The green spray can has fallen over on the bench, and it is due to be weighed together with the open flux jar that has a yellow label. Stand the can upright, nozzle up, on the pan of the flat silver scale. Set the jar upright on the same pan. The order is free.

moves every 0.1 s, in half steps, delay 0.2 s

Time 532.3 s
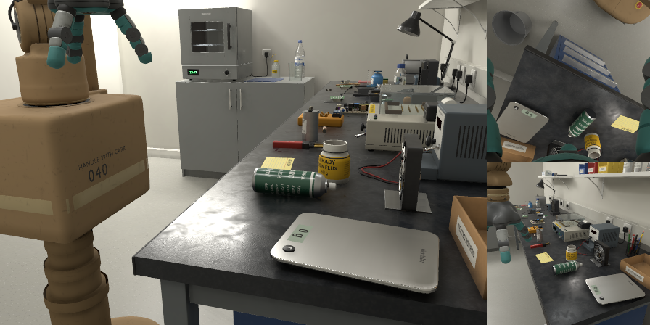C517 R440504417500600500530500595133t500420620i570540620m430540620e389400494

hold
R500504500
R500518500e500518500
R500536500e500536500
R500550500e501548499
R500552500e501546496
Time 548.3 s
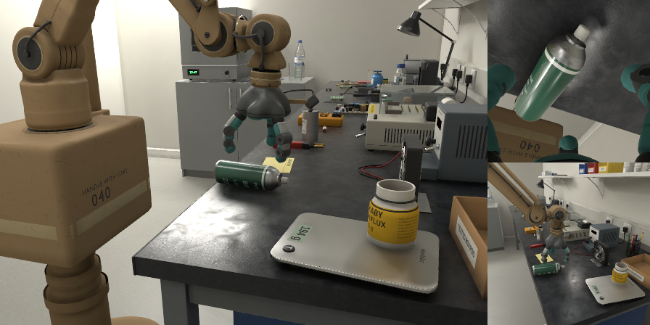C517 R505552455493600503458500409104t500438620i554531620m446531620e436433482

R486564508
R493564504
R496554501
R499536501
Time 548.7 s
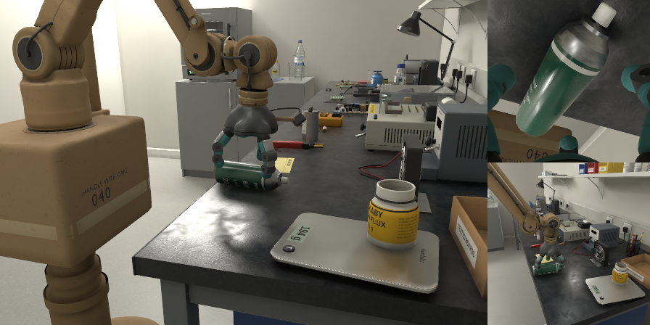C517 R501564457492600504455500410104t500438620i554531620m446531620e441438480

R499516501
hold
hold
hold
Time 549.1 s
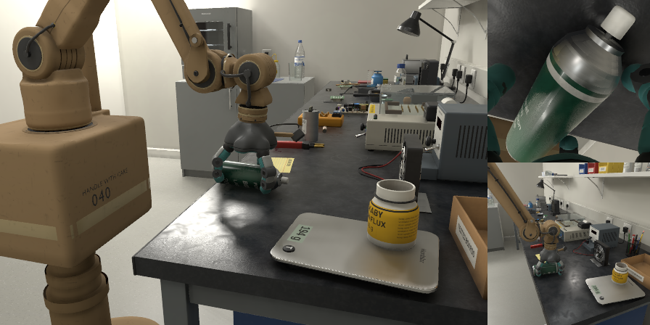C517 R501569458492600504455500410104t500438620i554531620m446531620e444441479

Rt500503500i497498500m503498500
Rt500504500i496497500m504498500
Rt500504500m504498500
Rt500505500i496497500m504498500
Rt500505500i496497500m504498500
Rt500505500i496497500m504498500
Rt500505500i496497500m504498500
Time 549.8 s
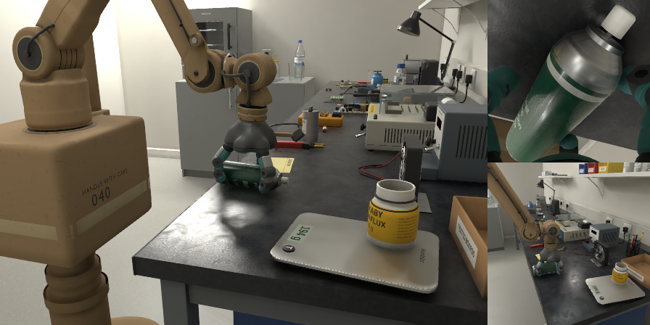C517 R501569458492600504455500410093t500443620i549528620m450529620e444441479

Rt500505500i496497500m504498500
Rt500505500i496497500m504498500
Rt500505500i496498500m504498500
Rt500505500i496498500m504497500
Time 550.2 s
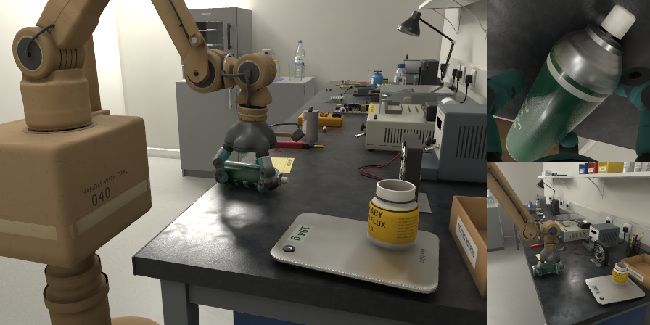C517 R501569458492600504455500410083t500449620i544526620m454526620e444441479

Rt500505500i496498500m504497500
Rt500505500i496497500m504497500
Rt500500499i499500500m505497500
hold
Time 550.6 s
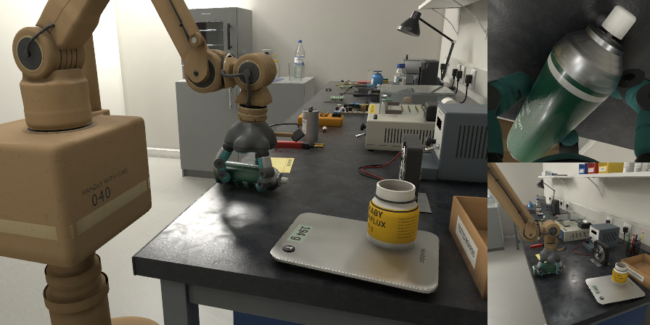C517 R501569458492600504455500410073t500454620i541523620m459524620e444441479

Rm505497500
Rm503499500
Rt500507499i492495498m508496498
Rt500514497i484491494m515491494
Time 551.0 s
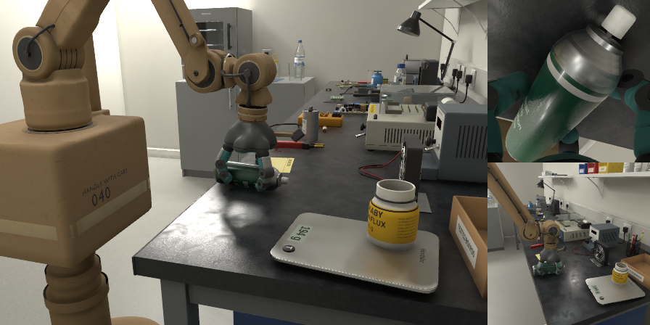C517 R501569458492600504456500410071t500452619i540523620m462522620e444441479

Rt500518495i479488491m520488490
Rt500518494i483490492
Rt500518494i486492494m515491492
Ri489493495m512492494
